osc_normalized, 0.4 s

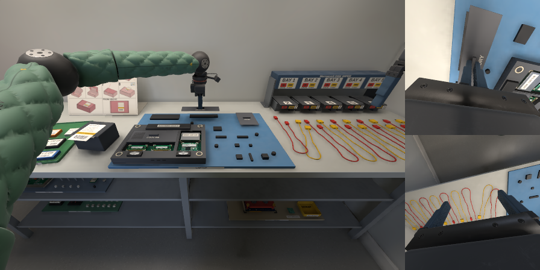R 524 -511 1104, 0 0 -100, 0 100 0, 110. L 893 8 932, 0 0 -100, -100 0 0, 7. Head 0 33. Camera 150 -5 1256, 83 0 -56, 0 -100 0

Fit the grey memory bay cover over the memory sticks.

[-0.005, 0.003, 0.004, 0.000, 0.000, -0.001, -1.00, -0.552, 0.379, 0.037, 0.018, 0.024, -0.003, 1.00, 0.000, 0.000]
